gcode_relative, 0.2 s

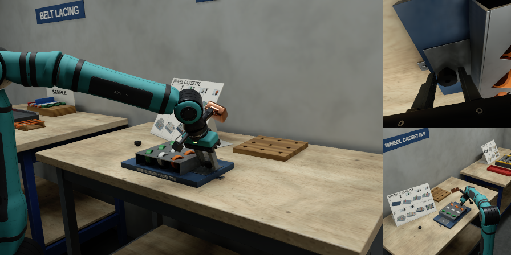R 659 -168 44, 38 16 -91, -37 93 0, 38. Camera 89 -1094 420, 47 85 -23, 87 -49 -4

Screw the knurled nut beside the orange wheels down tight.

G91 G1 X0.6 Y-0.6 Z-0.1 A-3.2 B7.4 C-0.2 S37.9
